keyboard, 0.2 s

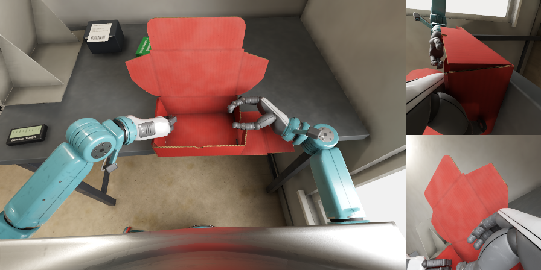R 86 425 306, -98 11 -16, -18 -17 97, 35, tips 15 22 125, 21 72 126, 4 72 125. L -128 479 323, -7 69 72, -99 1 -10, 14, tips 15 -34 124, 21 -64 125, 4 -64 124. Base. Camera 1367, 0 86 50, 100 0 0

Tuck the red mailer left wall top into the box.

L> f12 x14 thumb 0 -4 -2 index 0 2 -1 middle 0 1 0
